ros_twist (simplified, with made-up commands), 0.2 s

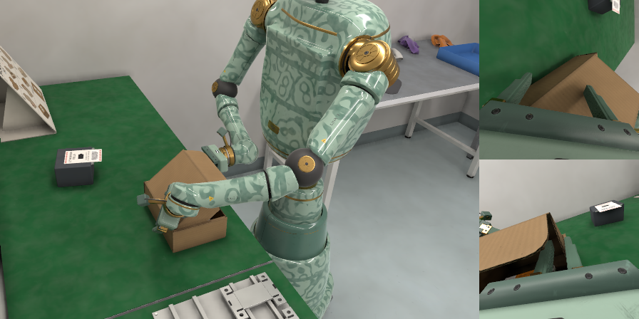R 410 -73 115, 100 -8 -4, -9 -99 -9, 21. L 542 78 87, 1 -70 -71, -57 -59 57, 96. Base. Camera 869 977 880, -45 -71 -54, -87 49 7

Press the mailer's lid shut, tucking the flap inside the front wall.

right_twist: {linear: {x: 0.000, y: 0.000, z: 0.000}, angular: {x: 0.00, y: 0.00, z: 0.00}}
right_gripper: {position: 0.028}
left_twist: {linear: {x: 0.000, y: -0.003, z: -0.003}, angular: {x: 0.00, y: 0.00, z: 0.00}}
left_gripper: {position: 0.096}
cmd_vel: {linear: {x: 0.000, y: 0.000}, angular: {z: 0.00}}
